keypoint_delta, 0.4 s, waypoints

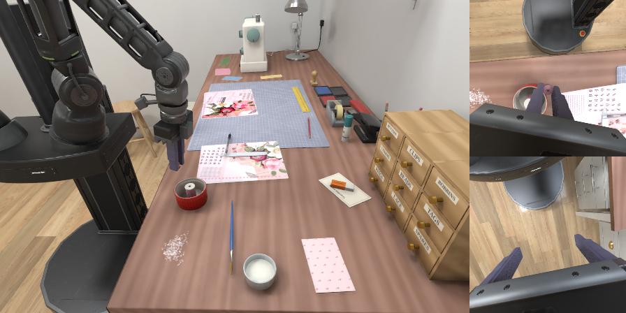R -604 222 396, 0 100 0, 100 0 -5, 110. L -189 419 607, -15 99 6, 36 0 93, 19. Camera 1277, -4 56 83, 100 6 0

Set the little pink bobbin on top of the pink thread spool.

R501500500 L536508455493500482507500517
